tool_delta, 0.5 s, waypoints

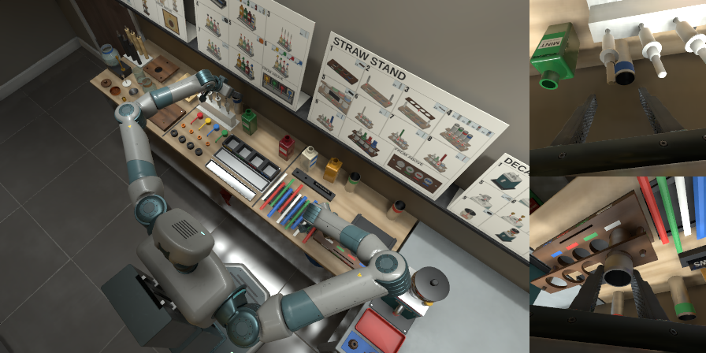R 283 1359 462, 49 86 12, -22 -1 97, 47. L -169 1296 1130, 38 81 45, -77 0 64, 74. Base. Camera 1488, -1 89 46, 100 2 0

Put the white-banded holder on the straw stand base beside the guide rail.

R502500503500499502490 L500500500 B500500500
